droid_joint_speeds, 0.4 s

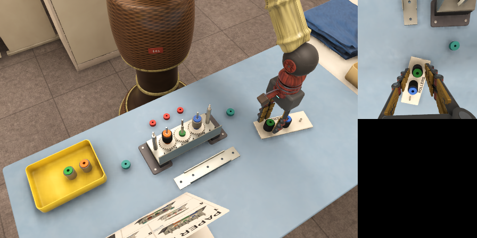R joints -30 41 28 68 0 43 -83, 624 350 49, 0 0 -100, -92 -40 0, 46. Torso joints 262. Base. Camera 1100 -4 817, -56 6 -82, 12 99 0

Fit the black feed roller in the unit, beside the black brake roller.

[0.00, 0.00, 0.00, 0.00, -0.02, 0.00, 0.01, 0.82, 0.000, 0.000, 0.000, 0.000]
